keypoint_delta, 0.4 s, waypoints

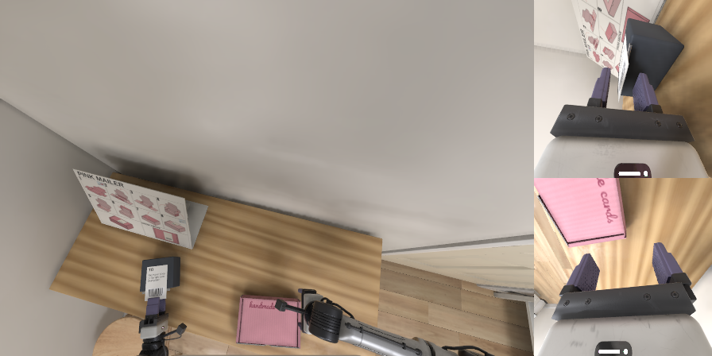R 121 813 -129, -14 99 1, 6 0 100, 84. L -396 903 -120, -11 0 99, 0 100 0, 37. Base. Head 0 69. Camera 978, 0 93 36, 100 0 0

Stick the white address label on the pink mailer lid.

R501504496504500552498501445 L499500510500462501500537500 B500500500 E499500
